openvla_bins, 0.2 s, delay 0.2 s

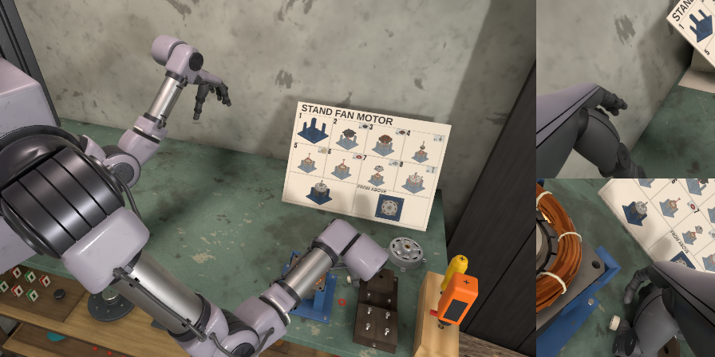R 215 242 971, 12 77 63, 12 -64 76, 13, tips 15 27 108, 23 66 109, 5 44 74, -11 40 66, -27 38 60. L -166 -206 1134, -2 77 64, -66 47 -58, 96, tips 15 12 123, 26 -105 124, 5 -106 125, -16 -106 122, -40 -102 103. Base. Camera 810, 2 -77 -64

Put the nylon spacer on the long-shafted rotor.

127 124 122 128 128 128 34 128 128 128 128 128 128 128 128 128 128 128 128 128 128 128 128 128 128 128 128 128 255 128 128 128 128 128 128 128 128 128 128 128 128 128 128 128 128 128 128
